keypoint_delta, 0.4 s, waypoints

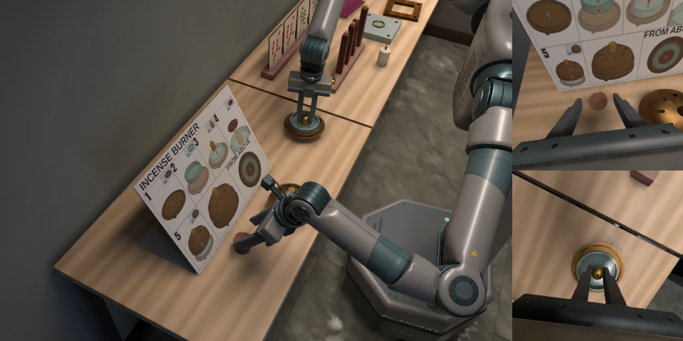R 185 1017 1152, 0 100 0, 98 0 -18, 25. L 4 991 683, -50 82 26, 47 0 88, 75. Camera 1867, 2 74 67, 100 -3 0

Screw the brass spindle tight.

R499506502489500474515500526 L500500500500500500500500500
